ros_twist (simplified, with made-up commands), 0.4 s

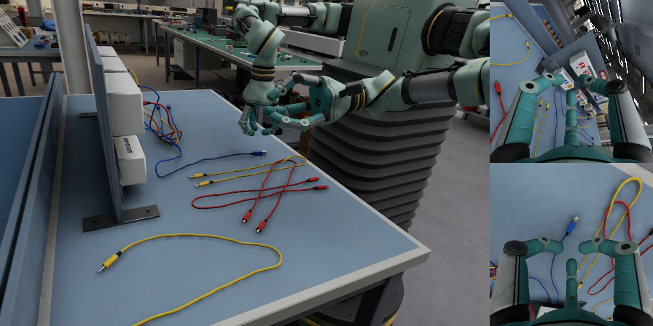R 484 12 71, 0 0 -100, 17 99 -1, 26, tips 0 -21 132, 18 10 132, -18 11 132. L 570 221 215, 98 -14 -11, 11 -1 99, 26, tips 0 21 147, 18 -11 147, -18 -11 147. Base. Camera 875 704 384, -41 -79 -46, -90 43 8

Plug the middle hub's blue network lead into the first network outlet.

right_twist: {linear: {x: 0.000, y: 0.000, z: -0.027}, angular: {x: 0.00, y: 0.00, z: 0.00}}
right_gripper: {position: 0.026}
right_thumb: {thumb_x: 0.000, thumb_y: 0.000, thumb_z: 0.000}
right_index: {index_x: 0.000, index_y: 0.000, index_z: 0.000}
right_middle: {middle_x: 0.000, middle_y: 0.000, middle_z: 0.000}
left_twist: {linear: {x: 0.000, y: 0.000, z: 0.000}, angular: {x: 0.00, y: 0.00, z: 0.00}}
left_gripper: {position: 0.026}
left_thumb: {thumb_x: 0.000, thumb_y: 0.000, thumb_z: 0.000}
left_index: {index_x: 0.000, index_y: 0.000, index_z: 0.000}
left_middle: {middle_x: 0.000, middle_y: 0.000, middle_z: 0.000}
cmd_vel: {linear: {x: 0.000, y: 0.000}, angular: {z: 0.000}}
